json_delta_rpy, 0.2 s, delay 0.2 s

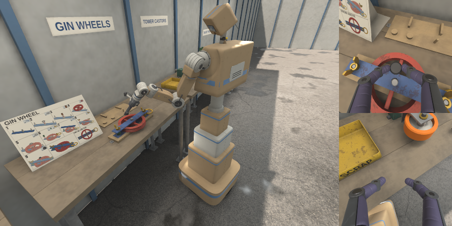R 458 -369 138, 51 -18 -84, -34 -94 0, 43, tips 0 -31 146, 0 29 146. L 354 620 109, 49 36 -79, 59 -81 0, 23, tips 0 21 145, 0 -18 146. Base. Camera -590 1064 678, 64 -58 -51, -69 -72 -4

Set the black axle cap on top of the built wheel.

{"right": {"grip": 0.35}, "left": {"grip": 0.06}}
